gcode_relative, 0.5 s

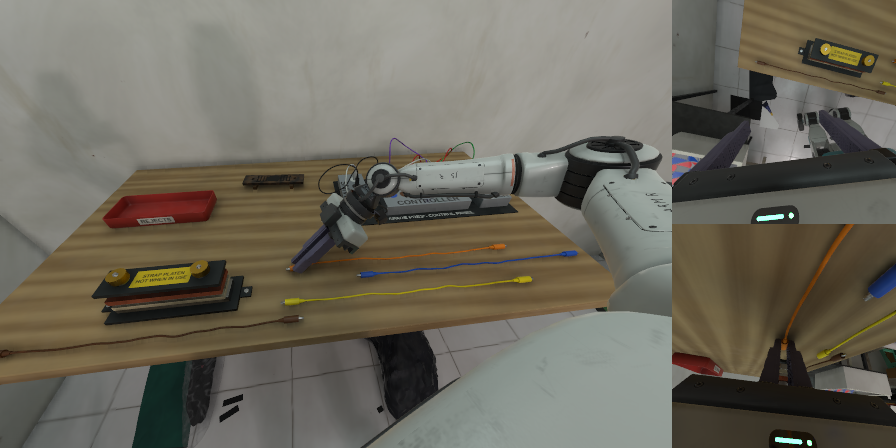R 482 -130 17, 14 70 -70, -98 20 0, 12. L 410 326 287, 0 0 -100, 0 -100 0, 128. Base. Head -29 42. Camera 143 -40 438, 66 -36 -66, -48 -88 0

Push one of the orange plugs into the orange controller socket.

T1 G91 G1 X2.7 Y-15.6 Z40.3 A-3.6 B-1.1 C1.8 S0.0
